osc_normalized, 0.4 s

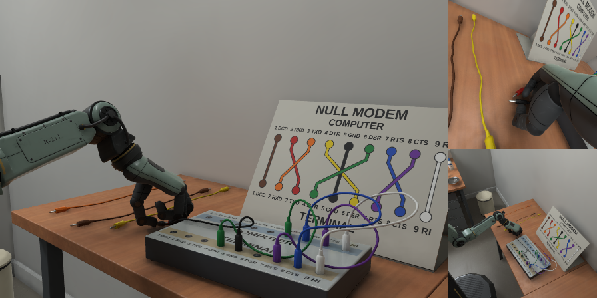R 446 -424 3, 4 1 -100, 1 -100 -1, 10, tips 23 36 129, 23 77 130, 8 52 90, -13 48 80. Base. Camera -465 -399 326, 97 -17 -17, -17 -99 0

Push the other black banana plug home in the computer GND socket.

[-0.002, 0.002, -0.005, 0.000, 0.000, 0.000, 0.88, -0.004, 0.022, 0.000, 0.002, -0.022, -0.001, 0.000, 0.000, 0.000, 0.000, 0.000, 0.000, 0.000, 0.000, 0.000]
